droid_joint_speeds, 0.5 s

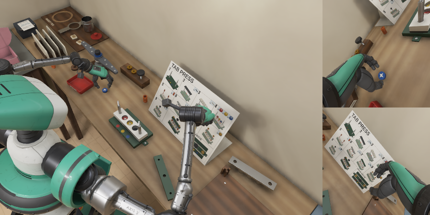R joints 115 94 -81 116 86 -80 22, 439 -410 258, 0 0 -100, 100 -1 0, 38, tips 15 20 124, 23 73 125, 6 73 125, -10 40 66, -21 39 59. L joints 93 58 -95 93 98 -46 -17, 565 203 46, 0 0 -100, -68 73 0, 42, tips 15 -18 124, 24 -75 125, 6 -75 125, -10 -40 66, -21 -39 59. Torso joints 246. Base. Camera -132 -597 1064, 55 33 -77, 52 -85 0

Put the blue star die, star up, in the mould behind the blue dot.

[0.00, 0.00, 0.00, 0.00, 0.00, 0.00, 0.00, 0.61, 0.000, 0.000, 0.000, 0.000, 0.000, 0.000, 0.000, 0.000, 0.000, 0.000, 0.000, 0.000, 0.000, 0.000, 0.000, -0.09, -0.03, -0.01, -0.05, -0.05, 0.10, -0.02, 0.53, 0.000, -0.002, 0.000, 0.000, 0.000, 0.000, 0.000, 0.000, 0.000, 0.000, 0.000, 0.000, 0.000, 0.002, 0.002, 0.000, 0.000, 0.000, 0.000]
